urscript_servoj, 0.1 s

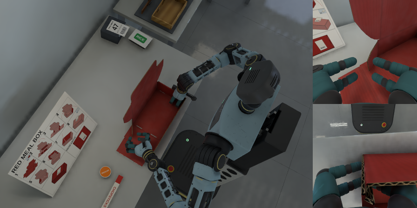R joints 27 39 -67 115 41 -88 -23, 322 -108 6, 0 4 -100, 0 100 4, 5, tips 19 -10 108, 19 11 108, -19 10 106, -19 -9 106. L joints -38 58 -10 125 -21 -13 145, 406 228 84, 80 -38 -46, -47 -88 -9, 29, tips 19 22 109, 19 -23 109, -19 -22 109, -19 22 109. Torso joints 741. Base. Camera 229 621 1594, 10 -37 -92, -85 -51 11
servoj([0.4753, 0.6808, -1.1726, 2.0141, 0.7123, -1.5281, -0.4086]) # right
rq_move(244) # right
set_thumb([0.019, -0.010, 0.108]) # right
set_index([0.019, 0.011, 0.108]) # right
set_middle([-0.019, 0.010, 0.106]) # right
set_ring([-0.019, -0.009, 0.106]) # right
servoj([-0.6659, 1.0109, -0.1819, 2.1849, -0.3640, -0.2220, 2.5324]) # left
rq_move(190) # left
set_thumb([0.019, 0.022, 0.109]) # left
set_index([0.019, -0.023, 0.109]) # left
set_middle([-0.019, -0.022, 0.109]) # left
set_ring([-0.019, 0.022, 0.109]) # left
set_torso([0.741])
set_base([0.000, 0.000, 0.0000])

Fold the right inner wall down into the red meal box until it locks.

servoj([0.4796, 0.6531, -1.1901, 1.9730, 0.6981, -1.5390, -0.4092]) # right
rq_move(255) # right
set_thumb([0.019, -0.008, 0.105]) # right
set_index([0.019, 0.009, 0.106]) # right
set_middle([-0.019, 0.010, 0.108]) # right
set_ring([-0.019, -0.007, 0.105]) # right
servoj([-0.6615, 1.0126, -0.1850, 2.1828, -0.3617, -0.2221, 2.5330]) # left
set_index([0.019, -0.022, 0.109]) # left
set_middle([-0.019, -0.022, 0.108]) # left
set_ring([-0.019, 0.022, 0.108]) # left
set_base([0.000, 0.000, -0.0001])
